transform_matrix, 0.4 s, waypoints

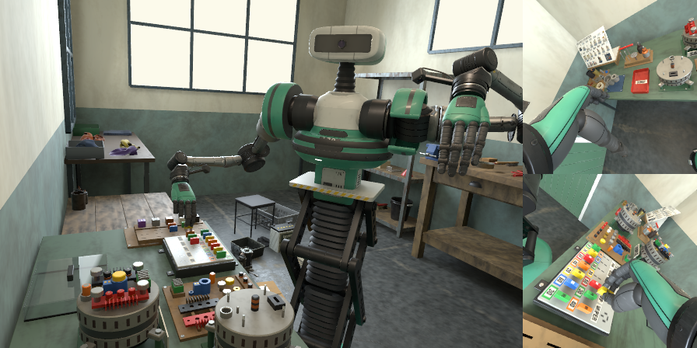R 264 -411 106, 5 6 -100, 58 81 8, 2, tips 15 38 123, 24 55 125, 6 55 125, -10 41 57, -22 41 52. L 379 330 439, 0 0 -100, -100 0 0, 96, tips 15 12 123, 21 -106 124, 4 -106 125, -13 -107 122, -28 -104 102. Base. Camera 1162 345 554, -86 -46 -22, -49 87 6
right matrix: -0.811 0.582 0.050 0.264 0.584 0.809 0.057 -0.411 -0.008 0.075 -0.997 0.106; gripper: 0.002; thumb: 0.015 0.038 0.123; index: 0.024 0.055 0.125; middle: 0.006 0.055 0.125; ring: -0.010 0.041 0.057; little: -0.022 0.041 0.052
left matrix: 0.001 -1.000 0.002 0.379 -1.000 -0.001 0.000 0.330 0.000 -0.002 -1.000 0.439; gripper: 0.096; thumb: 0.015 0.012 0.123; index: 0.021 -0.106 0.124; middle: 0.004 -0.106 0.125; ring: -0.013 -0.107 0.122; little: -0.028 -0.104 0.102
base: 0.000 0.000 0.000

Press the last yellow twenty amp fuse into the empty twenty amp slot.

right matrix: -0.811 0.583 0.055 0.288 0.585 0.809 0.061 -0.356 -0.009 0.082 -0.997 0.089; gripper: 0.000; thumb: 0.023 0.085 0.091; index: 0.018 0.029 0.111; middle: 0.005 0.032 0.109; ring: -0.011 0.042 0.057; little: -0.021 0.041 0.051
